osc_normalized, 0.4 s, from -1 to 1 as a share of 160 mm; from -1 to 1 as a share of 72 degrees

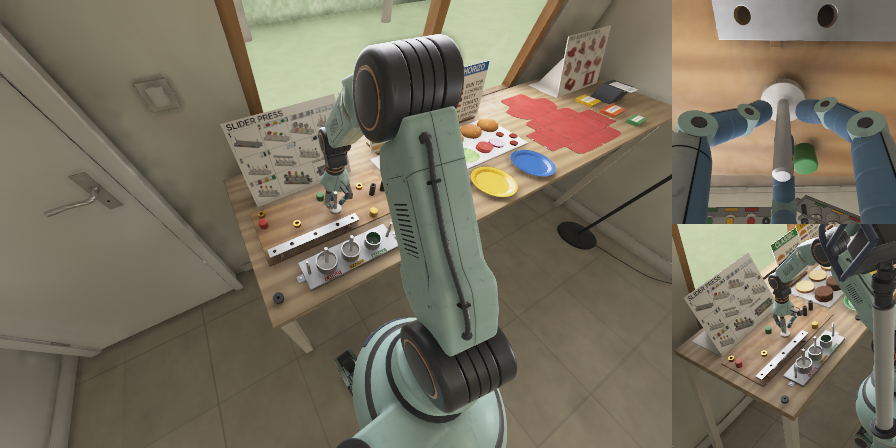R 497 -91 57, -1 0 -100, 53 85 0, 23, tips 0 -20 146, 17 10 146, -17 10 146. Base. Head -30 55. Camera 34 174 670, 50 -29 -82, -50 -87 0

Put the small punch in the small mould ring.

[0.000, 0.000, 0.000, 0.000, 0.000, 0.000, 0.85, 0.000, 0.043, 0.000, -0.038, -0.020, 0.000, 0.040, -0.020, 0.000, 0.000, 0.000, 0.000, 0.000, 0.000]
